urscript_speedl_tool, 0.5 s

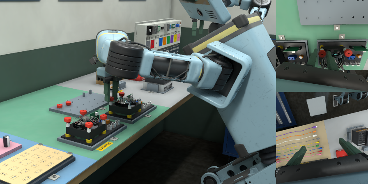R 336 196 1870, 0 100 0, -46 0 -89, 110. L -89 389 1238, 0 100 0, 66 0 75, 30. Base. Camera 470, 1 28 96, 100 -4 0

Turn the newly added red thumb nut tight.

speedl(in_tool([0.000, 0.000, 0.000, 0.00, 0.00, 0.00]), a=5) # right
rq_move(0) # right
speedl(in_tool([0.000, 0.000, 0.000, 0.01, 0.00, -2.17]), a=5) # left
rq_move(186) # left
set_base([0.000, 0.000, 0.000])
